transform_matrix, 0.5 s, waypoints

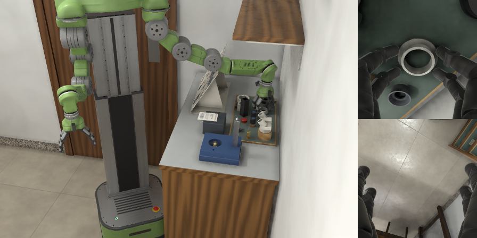R 372 -268 124, 0 0 -100, 0 100 0, 126, tips 18 -74 147, 18 74 147, -18 74 147, -18 -74 147. L 227 761 31, 0 0 -100, -9 100 0, 50, tips 18 33 146, 18 -33 147, -18 -33 147, -18 33 147. Base. Camera 1848 -235 1155, -80 25 -54, 30 95 -1
right matrix: -1.000 0.000 -0.002 0.372 0.000 1.000 0.000 -0.268 0.002 0.000 -1.000 0.124; gripper: 0.126; thumb: 0.018 -0.074 0.147; index: 0.018 0.074 0.147; middle: -0.018 0.074 0.147; ring: -0.018 -0.074 0.147
left matrix: -0.996 -0.092 -0.004 0.227 -0.092 0.996 -0.001 0.761 0.004 -0.001 -1.000 0.031; gripper: 0.050; thumb: 0.018 0.033 0.146; index: 0.018 -0.033 0.147; middle: -0.018 -0.033 0.147; ring: -0.018 0.033 0.147
base: 0.000 0.000 0.000

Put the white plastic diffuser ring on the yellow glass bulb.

right matrix: -1.000 0.000 -0.001 0.372 0.000 1.000 0.001 -0.268 0.001 0.001 -1.000 0.123
left matrix: -0.994 -0.107 -0.005 0.228 -0.107 0.994 -0.004 0.761 0.006 -0.003 -1.000 0.031; gripper: 0.033; thumb: 0.018 0.023 0.146; index: 0.018 -0.024 0.147; middle: -0.018 -0.024 0.147; ring: -0.018 0.022 0.147
